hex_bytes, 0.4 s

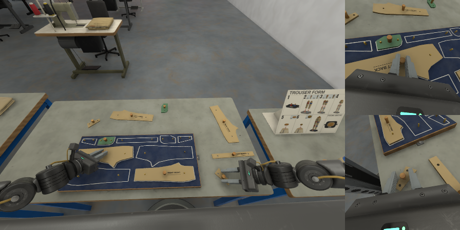R 232 632 157, -78 61 13, 16 0 99, 31. L -338 616 261, 32 63 71, 91 0 -41, 15. Base. Camera 660, 0 78 63, 100 0 0

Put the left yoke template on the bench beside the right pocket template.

7FC80580A800800800FEE7EA7FD816800800800FFD800800800
